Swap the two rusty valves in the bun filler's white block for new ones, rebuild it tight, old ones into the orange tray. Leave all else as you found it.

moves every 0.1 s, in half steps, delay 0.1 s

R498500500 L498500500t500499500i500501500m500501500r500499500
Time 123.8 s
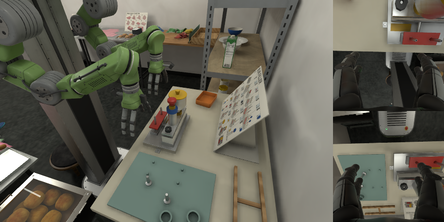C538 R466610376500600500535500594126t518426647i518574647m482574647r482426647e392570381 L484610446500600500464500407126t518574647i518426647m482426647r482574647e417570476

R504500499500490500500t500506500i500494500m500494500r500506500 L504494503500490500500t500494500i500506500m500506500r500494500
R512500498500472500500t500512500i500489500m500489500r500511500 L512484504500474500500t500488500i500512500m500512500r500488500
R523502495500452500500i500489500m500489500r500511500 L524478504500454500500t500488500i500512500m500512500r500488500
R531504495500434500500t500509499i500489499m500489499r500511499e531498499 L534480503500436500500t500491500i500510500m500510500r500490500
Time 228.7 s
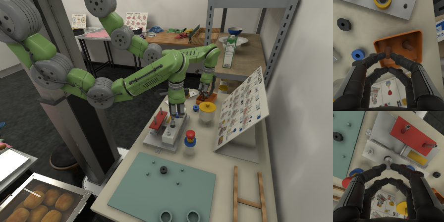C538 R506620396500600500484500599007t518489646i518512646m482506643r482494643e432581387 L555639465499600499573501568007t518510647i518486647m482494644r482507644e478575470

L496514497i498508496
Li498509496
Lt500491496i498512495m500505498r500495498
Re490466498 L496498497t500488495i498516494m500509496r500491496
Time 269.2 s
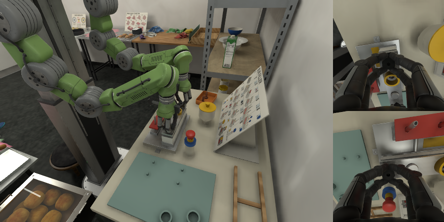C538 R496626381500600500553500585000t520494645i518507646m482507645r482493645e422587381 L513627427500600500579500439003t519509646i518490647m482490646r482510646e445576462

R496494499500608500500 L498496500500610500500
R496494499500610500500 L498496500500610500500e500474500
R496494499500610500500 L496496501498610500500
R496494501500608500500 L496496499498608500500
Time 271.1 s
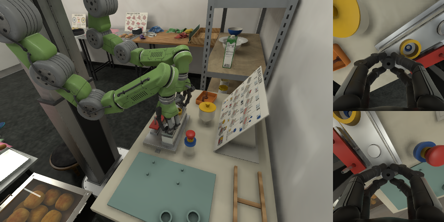C538 R496626381500600500569500428016t519484646i518515646m482515646r482485646e424590381 L513626427500600500421500438009t519513647i518488647m482487647r482512647e445567462

R496502499500400500500t499498500i500503500m500504500r500497500 L498500502500402500500t499507499i500491499m500493499r500507500
R498500500500394500500m500499500 L498500502500394500500t499506500i500490499m500493499
R498500500500394500500i500499500 L498498500500392500500i500491500m500495501
R498498500500392500500t500502500m500498500r500501500 L498498500500392498500i500498500
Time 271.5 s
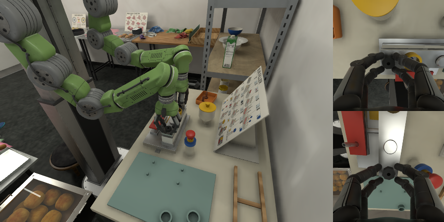C538 R496626381500600500600500493025t518479646i518521646m482521647r482479647e423589381 L513626427500600500482500402023t518519646i518480646m482481646r482518646e445571462

R498498500500392500500 L498498502502392498500
R498498500500392500500 L498498500500392500500i500503500m500501500
R498500500500394500500 L498500500500394500500
R498498500500394500500 L498500500500394500500
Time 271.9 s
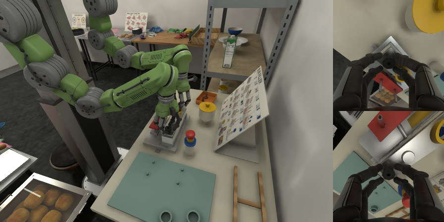C538 R496626381500600500580500560023t518481646i518520646m482520647r482480647e423588381 L513626427500600500551500414024t518519646i518479646m482480647r482519646e445574462

R498498500500394500500e500496500 L498498500500392500500e504506499
R498498500500392500500 L498498500500392500500
R498498502500392500500 L498498500500394500500
R498498502500392500500 L498498500500394500500
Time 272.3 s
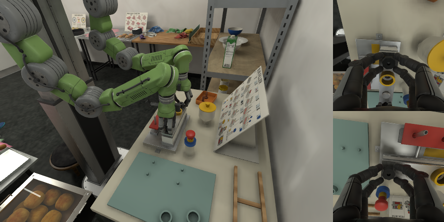C538 R496626381500600500512500599023t518481646i518520646m482519647r482480647e423587381 L513626427500600500597500478023t518519646i518481646m482480647r482519646e445576462

R498500500500394500500 L498498500500392500500
R498498500500394500500 L498498500500392500500
R496498499500392500500 L498498500500392500500
R498498500500392500500 L498500500500392500500
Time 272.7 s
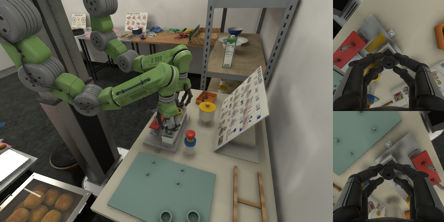C538 R496626381500600500437500578023t518481646i518520646m482519647r482480647e422585381 L513626427500600500584500555023t518519646i518481646m482481647r482519646e446580462

R498500500500394500500 L498500500500394500500
R498498500500394498500 L498498500500394500500
R498498502500392500500 L498498502500394500500
R498498502500392500500 L498498502500392500500
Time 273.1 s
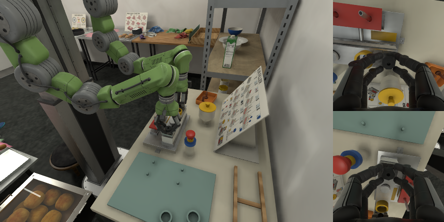C538 R496626381500600500400500508023t518481646i518520646m482519647r482480647e421582381 L513626427500600500518500598023t518519646i518481646m482481647r482519646e447583461

R498498500502392500500 L498500502500392500500
R498498500500394500500 L498498500500392500500
R498500500500394500500 L498498500500394500500
R498500500500392500500 L500498500500394500500
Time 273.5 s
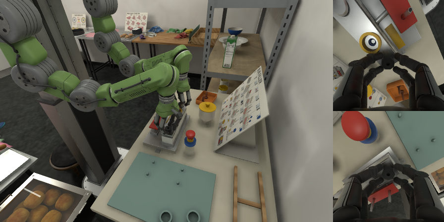C538 R496626381500600500433499426023t518481646i518520646m482519647r482480647e421579381 L513626427500600500433500574022t518519646i518481646m482481647r482519646e448586461

R496498499502392500500 L498500500500392500500
R498498500502394498500 L498500500500392500500
R498500500500392498500 L498498500500394500500
R498498500500392500500 L498496502500394500500
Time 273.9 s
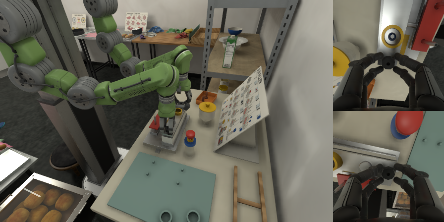C538 R496626381500600500507500400023t518481646i518520646m482519647r482480647e420576381 L513626427500600500400500503022t518519646i518481646m482481647r482519646e449589460

R496498501500418500500 L498498502500416500500
R498498502500460500500e500484500 L498498500500460500500e502506498
L498498500500490500500
R498498500
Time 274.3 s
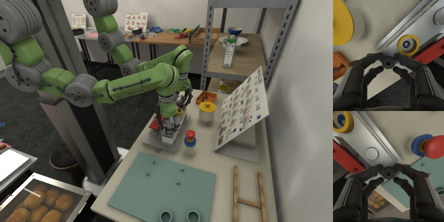C538 R496626381500600500552500415023t518481646i518520646m482519647r482480647e419573381 L513626427499600500410500457022t518519646i518481646m482481647r482519646e449590460

hold
Rt500505500i500495500m500495500r500505500 Lt500496500i500504500m500505500r500496500
R498500500
Ri500495500m500495500r500505500 L498500500t500496500m500505500r500496500
Rt500505500i500495500m500495500r500505500 Lt500496500i500504500m500505500r500496500
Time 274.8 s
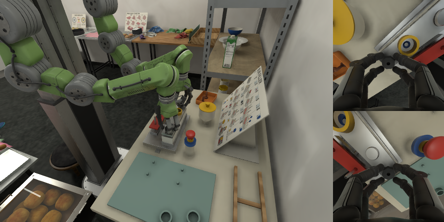C538 R496626381500600500552500415017t518484646i518517647m482517647r482483647e419573381 L513626427499600500410500456017t518516646i518483646m482484647r482517646e449590460

Rt500505500i500495500m500495500r500505500 Lt500496500i500504500m500505500r500496500
Rt500505500i500495500m500495500r500505500 Lt500496500i500504500m500505500r500496500
Rt500506500i500500499m500494500r500506500 Lt500496500i500504500m500506500r500495500
Rt500506500m500494500r500506500 Lt500498499i500503499m500504498r500497499
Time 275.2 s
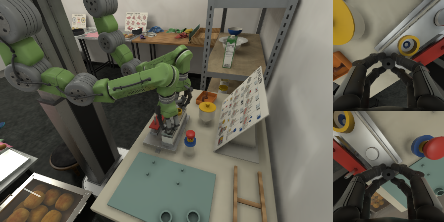C538 R496626381500600500552500415009t518488647i518513647m482512647r482488647e419573381 L513626427499600500410500457010t518512647i518487647m482488647r482513647e449590460

Rt500507499i500501499m500493499r500507499 Lt500494497i500510496m500511495r500490496
Rt500505498i500494499m500494498r500506498 Lt500489495i500517492m500518491r500483492
Rt500510495i500486496m500486494r500513494 Lt500487494i500519490m500519490r500481490
Rt500515492i500479491m500479489r500520489 Lr500482491
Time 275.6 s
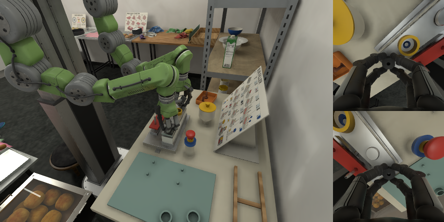C538 R496626381500600500552500415005t519491647i518512646m482509648r482492647e419573381 L513627427499600500410499457005t519510646i518489646m482491646r482510646e449590460

Ri500482492m500480490r500519490 Lt500489495i500518492
Rt499513494r500517491 L496498499m500517492r500484492
Rt499509496i500487495m500486493r500514494 Li500518492m500515493r500486494
hold
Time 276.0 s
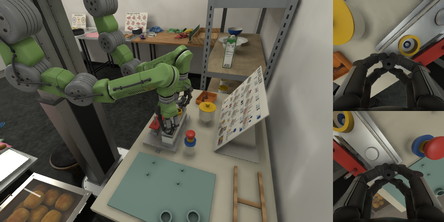C538 R496626381500600500552500415000t520494646i518510645m482507646r482493646e419573381 L514627427500600500410500457004t519509645i518489646m482493645r482507644e449590460

R498498500
hold
R498498500500524500500 L496498499500524500500
R498498500500568500500 L496498499500568500500
R498498500500598498500 L496498499500600500500
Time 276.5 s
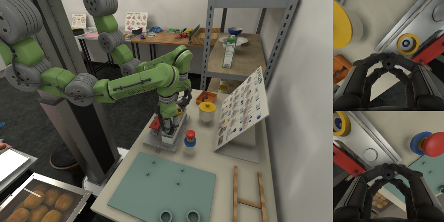C538 R496626381499600500540500408000t520494646i518509646m482507646r482493646e419573381 L513627427500600500405500470002t520507645i518490645m482494645r482507645e449590460

R498498500500608498500t499510495i500486494m500485493r500515493 L496496499500610500500t499490496i500518492m500517492r500485493
R498498500500610500500t499512495i500485493m500483492r500517492 L496496499500610500500
R498498500498610500500t499513494i500483492m500481490r500519490 L496496499500610500500
R498498500498610500500i500482491m500480489 L496496499500610500500
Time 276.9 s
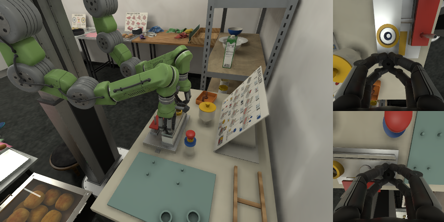C538 R496626381500600500461500408000t520494646i518509646m482507647r482493646e420576381 L514627427500600500412500548000t520506645i518490646m482494645r482507645e448588461

R498498500500610500500t498513493r500520489 L496498499500610500500t498490495i500519491m500517491r500484492
R498498500500610500500 L496496499500610500500
R498498500500608500500 L494496499500612500500
R496498499500610500500 L494496499500612500500
